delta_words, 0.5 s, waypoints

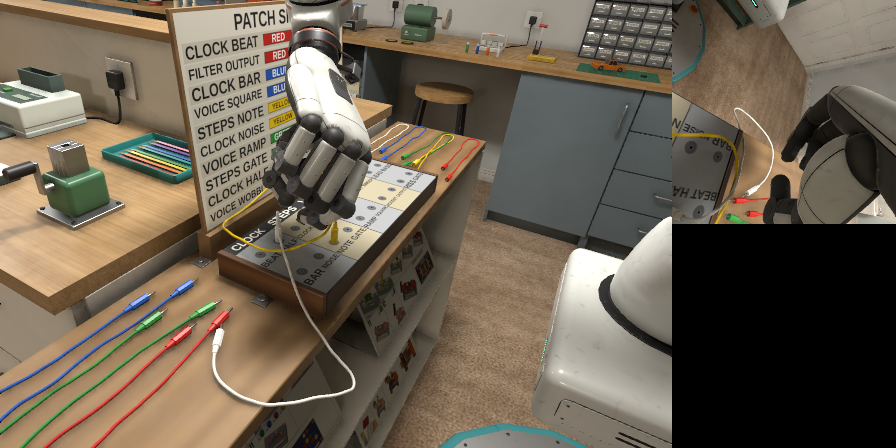R -42 282 487, -46 84 -28, 62 9 -78, 8, tips 25 46 155, 25 88 157, 9 62 105, -14 57 94, -31 55 84. Base. Camera 421, 3 51 86, 100 -6 0

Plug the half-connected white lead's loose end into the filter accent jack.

R right 2 down 7 near 69 tipaway 11 ccw 19 tipright 10t500500500i500500500m500500500r500500500l500500500
